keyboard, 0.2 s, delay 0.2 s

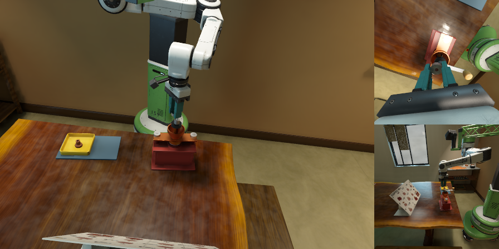R 12 529 750, 0 100 0, -55 0 83, 27. Base. Camera 800, 7 61 79, 99 -11 0

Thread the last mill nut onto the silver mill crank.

> d1 f9 w1 x5
